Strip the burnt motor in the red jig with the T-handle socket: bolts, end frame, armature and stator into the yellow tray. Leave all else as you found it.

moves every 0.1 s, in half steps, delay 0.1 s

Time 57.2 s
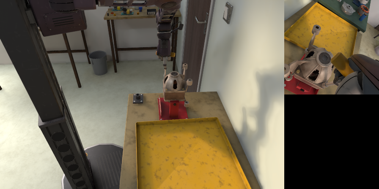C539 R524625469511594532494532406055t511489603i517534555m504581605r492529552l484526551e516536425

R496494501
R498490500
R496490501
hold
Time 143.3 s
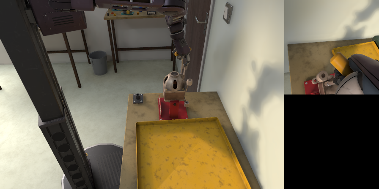C539 R541623471489592537557536426055t511489603i518535555m503580605r493530552l484527551e518540416

hold
hold
hold
R496500503
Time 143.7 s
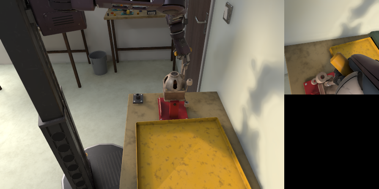C539 R541623470490592537556536425055t511489603i518535555m503580605r493530552l484527551e518540416

R496502503
R496502503
R496504503
R496506501
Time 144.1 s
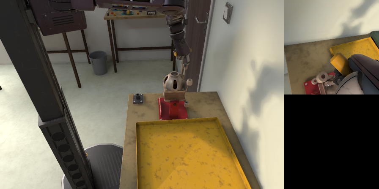C539 R541624471490592537556536425055t511489603i518535555m503580605r493530552l484527551e517540416

hold
hold
hold
R496498501500488500500
